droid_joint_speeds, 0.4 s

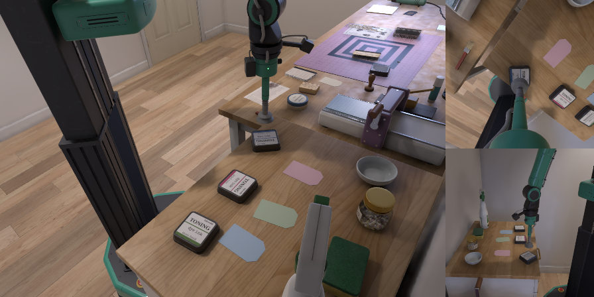R joints 27 40 23 99 0 18 -27, 404 -173 80, -1 0 -100, 0 -100 0, 40. Torso joints 904. Camera 281 -816 532, 1 77 -64, 99 -8 -8

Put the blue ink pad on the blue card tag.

[0.00, 0.05, 0.00, -0.04, 0.02, -0.01, -0.02, 0.00, 0.000]
